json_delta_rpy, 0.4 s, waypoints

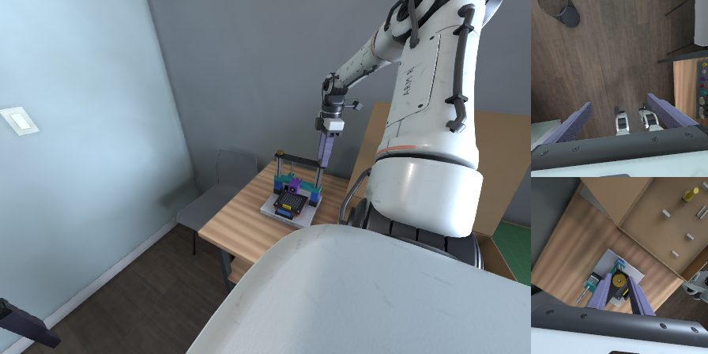R 221 -698 262, -1 0 -100, -49 87 1, 39. L 479 95 192, 0 0 -100, 0 -100 0, 128. Base. Head -60 34. Camera 114 -77 592, 41 -72 -57, -87 -50 0

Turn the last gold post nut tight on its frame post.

{"right": {"position": {"x": -0.1, "y": -0.4, "z": -0.2}, "rotation": {"roll": 0.0, "pitch": -0.3, "yaw": 47.0}}, "left": {"position": {"x": 0.3, "y": 0.1, "z": -0.2}}, "base": {"forward": 0.2, "left": -0.4, "turn_left": 0.0}, "head": {"pan": 0.1, "tilt": 0.0}}
